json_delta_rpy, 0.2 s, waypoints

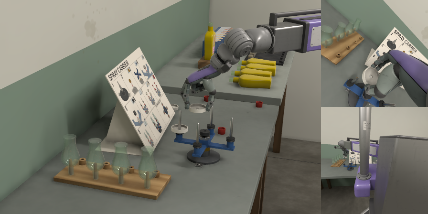R 536 460 200, 0 0 -100, 100 -1 0, 47, tips 15 14 122, 24 76 123, 7 76 123, -8 28 65, -17 31 56. Base. Camera 207 1932 720, 27 -90 -33, -96 -30 2

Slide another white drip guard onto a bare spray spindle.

{"arm": {"position": {"x": -8.2, "y": 22.1, "z": -10.1}, "rotation": {"roll": 0.1, "pitch": 0.1, "yaw": 0.4}, "grip": 0.34, "thumb": {"thumb_x": 1.0, "thumb_y": 16.7, "thumb_z": -3.1}, "index": {"index_x": -1.1, "index_y": -9.2, "index_z": -1.0}, "middle": {"middle_x": -0.1, "middle_y": -9.2, "middle_z": -2.0}, "ring": {"ring_x": -0.2, "ring_y": 0.1, "ring_z": -1.5}, "little": {"little_x": 0.5, "little_y": 0.0, "little_z": 0.6}}, "base": {"forward": 0.3, "left": 0.3, "turn_left": 0.0}}
